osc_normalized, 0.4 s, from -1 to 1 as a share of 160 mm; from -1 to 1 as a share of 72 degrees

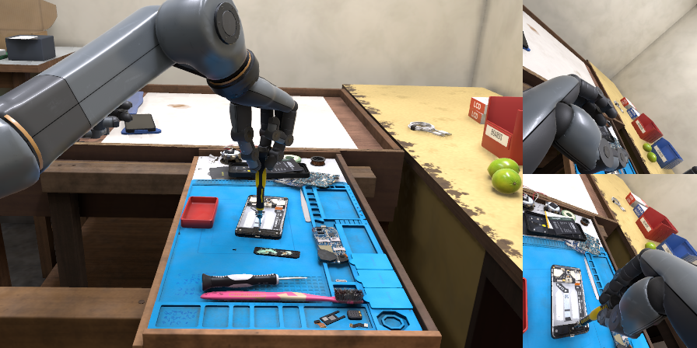R 721 -149 125, 7 3 -100, 92 39 8, 4, tips 16 35 123, 24 56 125, 6 54 125, -14 43 56. L 549 22 159, 89 -45 -2, -45 -89 -5, 43, tips 17 -17 124, 26 -76 125, 6 -76 125, -13 -40 67. Camera 451 -746 353, 39 85 -36, 91 -40 3

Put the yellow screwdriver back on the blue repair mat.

[0.002, -0.002, -0.016, 0.000, 0.000, 0.000, 1.00, 0.000, 0.000, 0.000, 0.000, 0.000, 0.000, 0.000, 0.000, 0.000, 0.000, 0.000, 0.000, 0.000, 0.000, 0.000, 0.000, 0.000, 0.000, 0.11, 0.000, 0.000, 0.000, 0.000, 0.000, 0.000, 0.000, 0.000, 0.000, 0.000, 0.000, 0.000]
